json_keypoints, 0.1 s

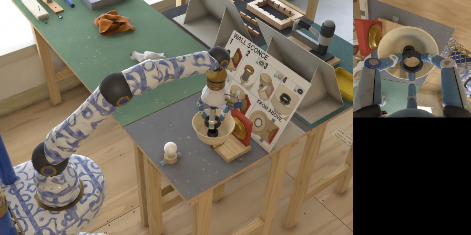R 584 -152 196, -2 0 -100, -97 25 2, 46, tips 0 -32 146, 26 15 146, -27 15 146. Base. Camera -165 -1002 1266, 42 60 -69, 82 -58 0
{"arm": {"points": [586.7, -151.8, 316.1, 616.2, -160.5, 195.5, 552.6, -144.1, 196.7], "thumb": [0.0, -31.8, 146.3], "index": [25.7, 14.8, 146.3], "middle": [-27.2, 15.1, 146.4]}, "base": [0.0, 0.0, 0.000]}

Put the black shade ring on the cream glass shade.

{"arm": {"points": [591.4, -152.3, 287.8, 616.1, -156.0, 167.8, 566.0, -147.7, 167.9], "thumb": [0.0, -15.6, 140.7], "index": [5.7, 3.3, 136.8], "middle": [-6.1, 3.3, 137.1]}, "base": [-0.1, 0.0, 0.000]}
